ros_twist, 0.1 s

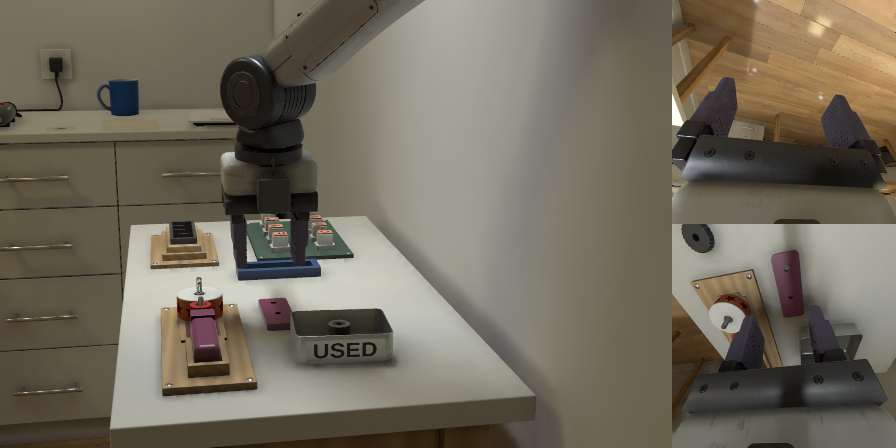R 344 -483 80, 9 -1 -100, -14 -99 0, 50. L 444 -68 213, 0 0 -100, 0 100 0, 94. Camera -576 -236 344, 92 -32 -24, -33 -94 1

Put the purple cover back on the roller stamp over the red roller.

right_twist: {linear: {x: 0.008, y: -0.020, z: -0.007}, angular: {x: 0.03, y: 0.15, z: 0.00}}
right_gripper: {position: 0.050}
left_twist: {linear: {x: 0.000, y: 0.000, z: 0.000}, angular: {x: 0.00, y: 0.00, z: 0.00}}
left_gripper: {position: 0.094}
